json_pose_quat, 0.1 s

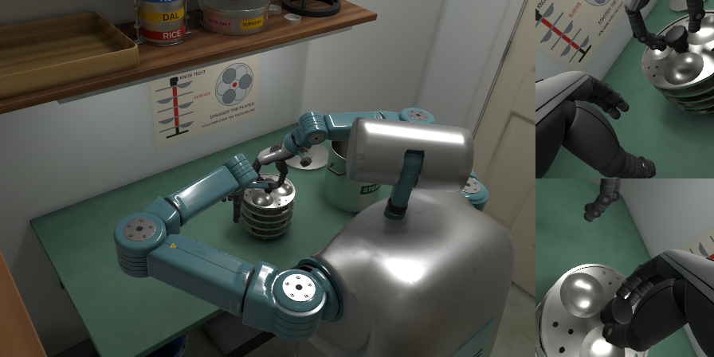R 553 -80 178, -1 -1 -100, 78 63 -1, 36, tips 15 22 124, 21 73 125, 4 72 125. L 510 79 192, 0 0 -100, -94 34 0, 70, tips 15 -5 124, 21 -89 126, 4 -89 125. Base. Camera -269 620 1042, 60 -51 -62, -61 -79 6
{"right": {"position": [0.553, -0.080, 0.178], "rotation": [0.001, -0.430, -0.903, 0.006], "gripper": 0.036, "thumb": [0.015, 0.022, 0.124], "index": [0.021, 0.073, 0.125], "middle": [0.004, 0.072, 0.125]}, "left": {"position": [0.510, 0.079, 0.192], "rotation": [0.001, -0.575, 0.818, 0.002], "gripper": 0.070, "thumb": [0.015, -0.005, 0.124], "index": [0.021, -0.089, 0.126], "middle": [0.004, -0.089, 0.125]}, "base": [0.000, 0.000, 0.000]}

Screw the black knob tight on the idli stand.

{"right": {"position": [0.554, -0.081, 0.178], "rotation": [0.003, -0.242, -0.970, 0.003], "gripper": 0.037, "thumb": [0.015, 0.020, 0.124]}, "left": {"position": [0.511, 0.079, 0.192], "thumb": [0.015, -0.004, 0.124], "index": [0.021, -0.090, 0.126]}}
